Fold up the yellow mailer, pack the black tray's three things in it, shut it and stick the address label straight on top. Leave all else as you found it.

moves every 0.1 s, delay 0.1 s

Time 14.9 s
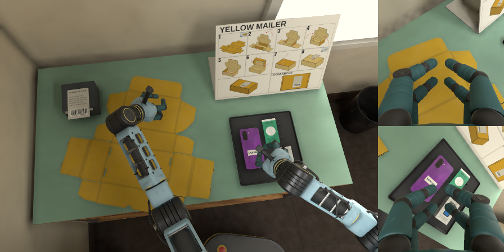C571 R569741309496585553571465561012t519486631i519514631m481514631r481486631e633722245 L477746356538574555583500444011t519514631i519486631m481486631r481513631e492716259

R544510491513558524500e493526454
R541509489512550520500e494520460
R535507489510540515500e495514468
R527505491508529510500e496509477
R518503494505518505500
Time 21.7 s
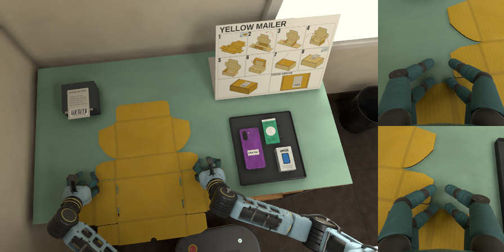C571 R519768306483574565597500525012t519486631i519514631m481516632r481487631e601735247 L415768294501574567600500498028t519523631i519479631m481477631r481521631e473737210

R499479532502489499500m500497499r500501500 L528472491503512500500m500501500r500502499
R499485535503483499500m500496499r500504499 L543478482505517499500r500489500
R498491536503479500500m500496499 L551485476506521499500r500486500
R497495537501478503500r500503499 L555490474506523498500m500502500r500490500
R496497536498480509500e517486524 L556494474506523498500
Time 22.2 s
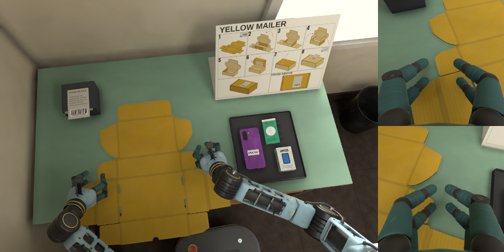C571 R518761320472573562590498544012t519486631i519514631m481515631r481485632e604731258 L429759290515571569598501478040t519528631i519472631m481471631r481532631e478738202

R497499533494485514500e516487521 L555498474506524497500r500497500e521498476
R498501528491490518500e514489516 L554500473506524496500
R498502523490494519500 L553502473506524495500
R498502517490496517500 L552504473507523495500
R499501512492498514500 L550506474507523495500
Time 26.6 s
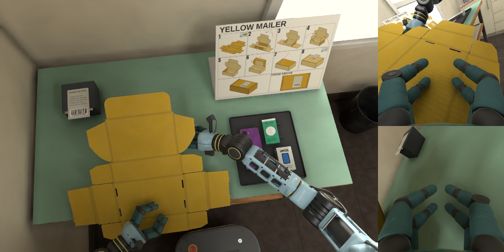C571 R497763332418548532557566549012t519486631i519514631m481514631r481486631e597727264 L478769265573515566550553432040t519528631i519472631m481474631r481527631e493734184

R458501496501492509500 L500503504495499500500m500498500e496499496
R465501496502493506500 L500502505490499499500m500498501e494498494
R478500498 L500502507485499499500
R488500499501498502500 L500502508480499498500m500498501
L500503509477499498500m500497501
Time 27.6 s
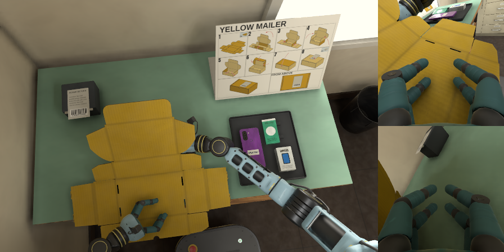C571 R481763329410536524543571555012t519486631i519514631m481514631r481486631e584723265 L477768268574537556552522417040t519528631i519472631m481474630r481530632e487734183

L499508507479500497500m500494502r500497499
L499509505483500498500
Lm500493503r500496500
Lm500492503r500495500
Lm500491503
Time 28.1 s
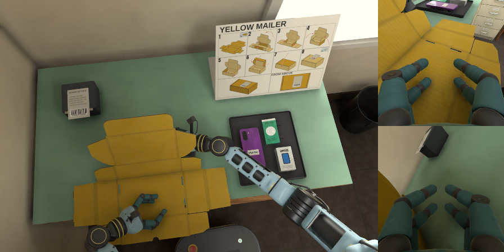C571 R481763330410536524544571555012t519486631i519514631m481514631r481486631e584723266 L477768271575548545552498415040t519528631i519472631m481476630r481529631e482735186

Lm500490503r500499500
Lm500489503r500501500
L501509500496499499500m500488503
Lm500487503r500502500
Lm500486504
Lm500485504r500501500
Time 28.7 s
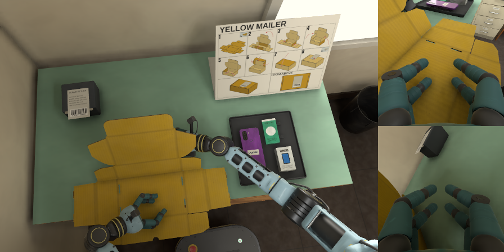C571 R481763330410537524544571555012t519486631i519514631m481514631r481486631e584723266 L477768271575548545553498415040t519528631i519472631m481476630r481527631e482735186

L500509500e495500499
Lm500484503e484496493
Lm500483503e473492486
Lt500498500i500502500m500491503r500498500e466489483
R498498499499498497500 L501509501497498498500t500488500i500512500m500507501r500488500e472489485
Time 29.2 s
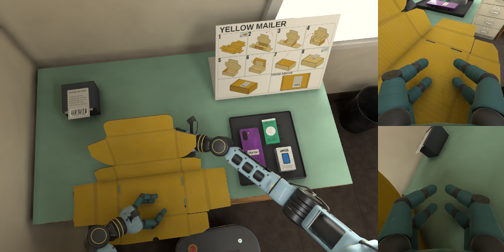C571 R481763329410537524544571555012t519486631i519514631m481514631r481486631e584723266 L477768271575549545553498415040t519528631i519472631m481476631r481528631e475733182

R497493497498494495500 L501509501498495498500m500504500e485491487
R497485493498489492500 L502510501499490497500t500493500i500511500m500504500r500490500e502494487
R497479488499485490500 L503510501500486497500t500496500i500505500m500504500e517497487
R498475482500481490500 L502509501501482497500r500497500
R498474477502479492500 L502509502502480497500i500501500m500503501
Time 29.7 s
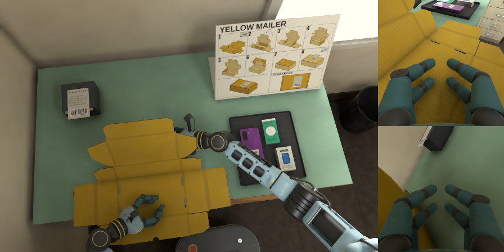C571 R480758326411544512542569560012t519486631i519514631m481514631r481486631e586719271 L477768272570546555562499421016t519516631i519484631m481480630r481517631e476730176

R500477475504478494500 L502509503502479497500m500503501
R501481474506477497500 L501509504503479497500m500504501
R501488474508478499500e503493508 L501509504503480497500t500497499i500504498m500502499r500497499
R502494476510479500500e503495505 L501509504503481498500t500500501i500501500m500500501r500499500
R502498479513480500500e503498503 L501509504502484499500t500501500i500499500m500501501r500499501
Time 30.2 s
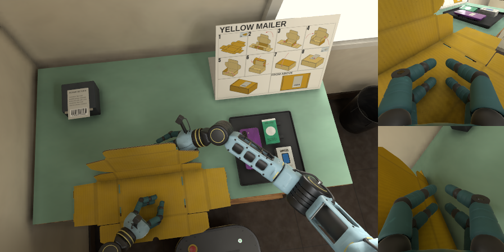C571 R480750315414550488525561576012t519486631i519514631m481514631r481487631e587716275 L477768273554539575581500441012t519514631i519486630m481485630r481516630e490728171

R502501481515481501500e502500501 L501509503501488499500i500498501
R502502482516482501500r500499500 Lr500499502
R501503483516482501500
R501503483516483501500
R501504483517483501500 Lm500499501
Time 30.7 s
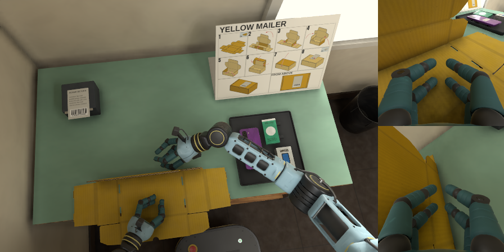C571 R482750306418553477502542591012t519486631i519514631m481514631r481487631e588716275 L477768274545537581588500452015t519515631i519485631m481486631r481515631e495727170

R502504482517483501500r500499500 Lm500498501
R502506480517484501500
R502507479517484501500r500498500
R502510479517485501500 Lm500498502r500500502
R502512480516487500500
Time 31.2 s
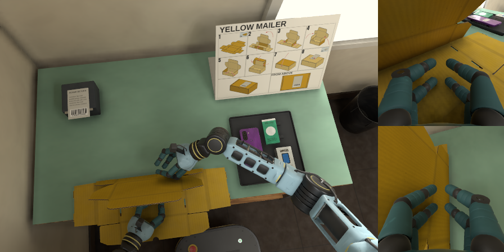C571 R483752298424559472479518596012t519486631i519514631m481514631r481486631e590717274 L477768274545537582588500452015t519516631i519485631m481486631r481515631e495727170

R501515483514491499500
R501516486511495497500 Lm500497501
R501517489509499496500
R500515492506503495500
R500513494504505496500 L500509504r500501501
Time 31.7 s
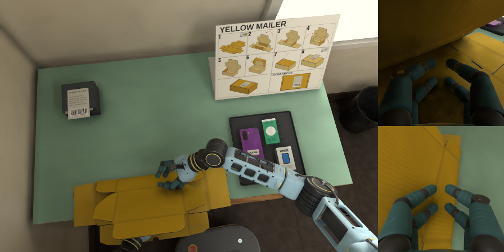C571 R483757291428565477470501595012t519486631i519514631m481514631r481490629e593719273 L477768273545537582588500452015t519516631i519485631m481485631r481514631e495727170

R500510496r500493503
Rr500492503 Lr500502501
R498508497500502500500r500491503 Lm500497501
R498508498r500489503
R498508498r500488503 Lr500502501
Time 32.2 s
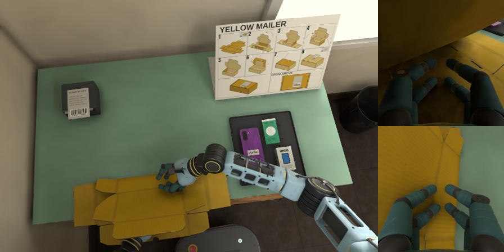C571 R484758290430568480473500596012t519486631i519514631m481514631r481491629e593719273 L477768273545536582588500452015t519516631i519485631m481485631r481514631e496727170

Rr500487504
R499507500500501501500t500505500i500495500m500495500r500498503
R500506507500497501500r500500502 Lr500502502
R504504518500494503500t500505500i500495500m500495500r500501502
R511503531499494505500t500505500i500495500m500495500r500501502 Lm500496502r500503502
R520502540498495507500t500505500i500495500m500494500r500500502
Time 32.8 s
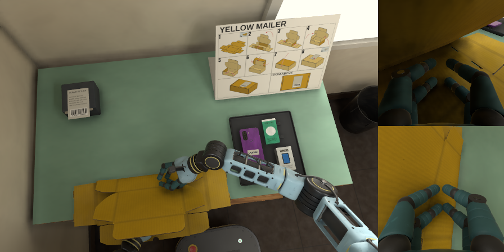C571 R485759292430568477468500595002t519491631i519509631m481510631r481495630e592718274 L477768273545536582588500452015t519516631i519485631m481486631r481515631e496727170

R527503544497497507500t500503500i500497500m500496499r500500501
R530505544498499508500t500509496i500487494m500486493r500513493 L501509503499499501500
R532509542498503507500i500486494m500485493r500515493 Lm500495502
R534512539498506506500t500504498i500494497m500494497r500507497
R537515532498510505500t500502499i500495498m500495498r500505498e525505497
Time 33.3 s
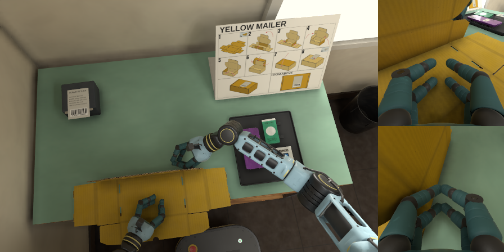C571 R498761311424559474467500594000t519495631i519506631m481507631r481495631e596717276 L477768274544537582588500452015t519516631i519485631m481486631r481515631e496727170

R538517523499511503500 Lm500494502
R534516509500511500500i500495498
R526513499501509497500
R515508496
Ri500496498m500495498r500505498
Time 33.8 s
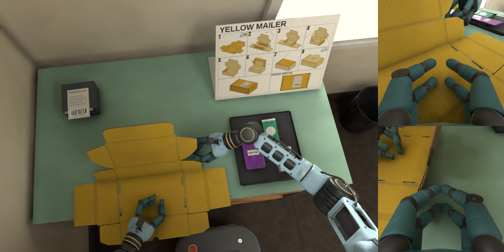C571 R511766315420559485481499598000t519494631i519507631m481507631r481495631e608720272 L477768273544537582588500452015t519516631i519485631m481485631r481514631e496726170

R501503500t500502499 Lm500494502r500504502
Rr500504498
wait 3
R499502502m500496498
R498503503i500496498 Lm500493502r500505502
hold
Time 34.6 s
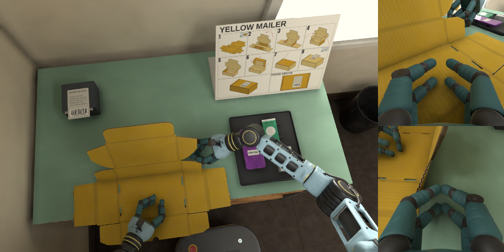C571 R511767315421559485481500598000t519494631i519507631m481507631r481495631e609720272 L477768273544537582588500452015t519516631i519485631m481485631r481514631e496726170

hold
hold
Rm500496498r500504498 L499503505497504501500t500505500i500495500m500487502r500511502
Rt500501499 L498497507495508503500t500517500i500483500m500473500r500525501
L496491511490510506500m500470500r500529500
L493487513487509509500t500511500m500472499r500527499
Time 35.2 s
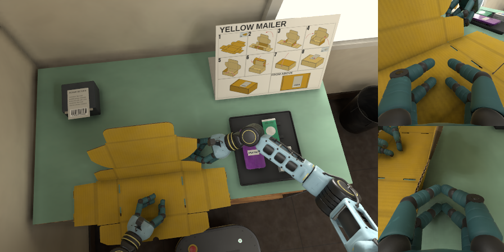C571 R511767315421559485481500598000t519494631i519507631m481508631r481495631e608721272 L477768274547539579586500449025t519521631i519480631m481480631r481519631e493727171

Ri500497498m500496498r500503498 L491487514483506512500m500493499r500508499
L488490515482503513500m500506500r500495500
L486494517481501514500m500511500r500491500
R501500500t500502499 L485496519480500514500r500492500
L484497519480498514500
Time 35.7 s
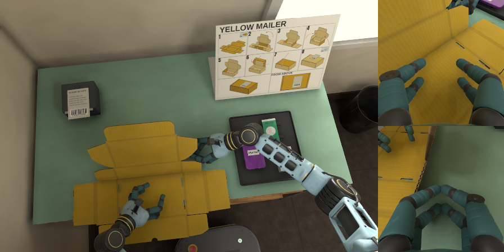C571 R511767316421559485481500598000t519494630i519507630m481507631r481494631e609721272 L473764280545563563581500442048t519532631i519468631m481463631r481536631e479731176

L483497518480496514500
L484498514483491511500
Rm500497498 L486500511486485509500
L490503508489480506500
L492504506491478505500
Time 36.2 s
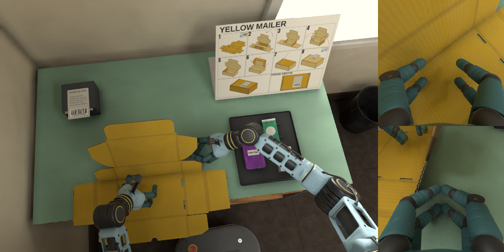C571 R510767316421559485481500598000t519494630i519507630m481507630r481494630e609720272 L465765288526585545587499451048t519532631i519468631m481467631r481532631e469734191

L494505505492479504500
L495506504494482503500
L497509502496487502500
R501500497 L499512501498492502500
R504500487500502500500 L500513499
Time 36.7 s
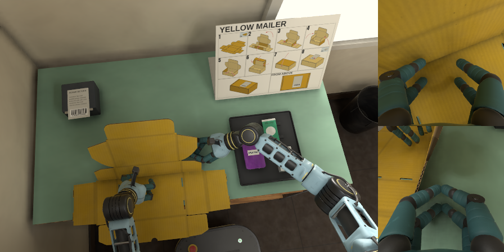C571 R511767316421559485481500598000t519494630i519507630m481508630r481494630e609721272 L462768290511590541597499475048t519532631i519468631m481467631r481532631e473736194

R507500475500503499500 L500513499
R508500464500505497500 L500511499
R505501459500507495500 L500511499
R498500459501508490500 Lm500502501
R491499462501508484500
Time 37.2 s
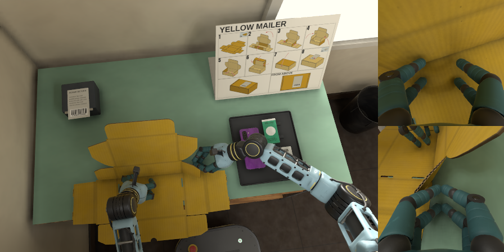C571 R513767304422562490488500599000t519494630i519507630m481508630r481494630e618723266 L462769290509590542597501478048t519532631i519467631m481466630r481531630e473736194

R485498468501508480500 Li500501500r500501502
R481498475501509478500 Lm500503501
R480498484500512478500
R480498490500514479500 Lr500501502
R482498495498516480500 Lm500503501
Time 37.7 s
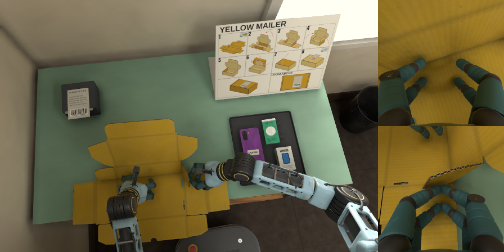C571 R509768293440580499499501600000t518494630i519507630m481508630r481494630e613723268 L462769290509591541597501478048t519532631i519468631m481467631r481532630e473736194

R484500497497518481500 Lr500501502
R485500498496519483500 Lm500503501
R486500498495520484500 Lr500501502
R485500498495521486500 Lm500504501
R482501498496521487500e459492500 L500511499r500501502
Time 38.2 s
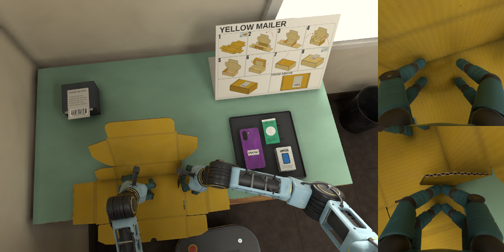C571 R503768292463593507524502597000t518494630i519507630m481508630r481494630e597722270 L462769290509591541597501478048t519532631i519468631m481467631r481532631e473736194

R478502498498522488500e457491498 Lm500504500
R475502498499521490500t500511494i500482490m500482490r500518489e456489495
R476502497500519493500t500521487i500469478m500468478r500531477e461491493
R479501497501514495500t500526482i500463470m500462470r500537469
R487501498501509497500t500525483i500464471r500536470
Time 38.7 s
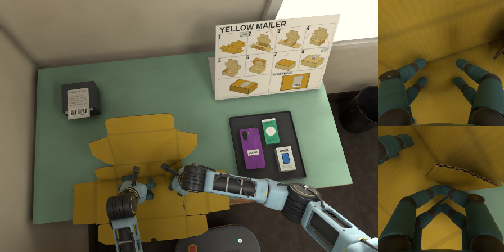C571 R494768291482598512555499584000t519495629i519505629m481506629r481496629e577718268 L462769290509591541597500478048t519532631i519468631m481468631r481532631e473736195

R493500499501504499500t500525484
Rr500537470
Rt500519488i500470479m500470478r500530478 L501511499500500500500
Rt500513493i500478487m500477486r500523486 Lm500504500
Rt500507497i500487493m500486493r500514493
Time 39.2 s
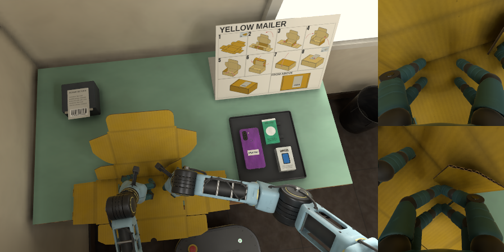C571 R492768291485598514559497581000t519496629i519505629m481506629r481496629e575717268 L462769290509591541597500478048t519532631i519468631m481467631r481532631e473736195

Rt500501500i500497498m500496498r500504498
Rt500499500i500499500m500499499r500501499
R500500500t500499500i500500499m500499499
hold
Lm500505500
R500500500i500499500
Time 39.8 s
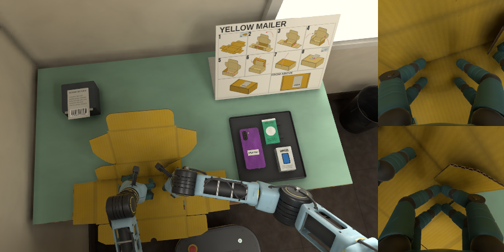C571 R492768291485598514559498581000t519493630i519507629m481508630r481494630e575718268 L462769290509591541597500477048t519532631i519468631m481467631r481532631e473736195

Rt500499501i500503502m500502501r500497501
hold
Ri500502502r500498501 Lr500500502
Rt500501500i500500501m500500501r500500501
R503500500500498500500t500486500i500515500m500513500r500485500
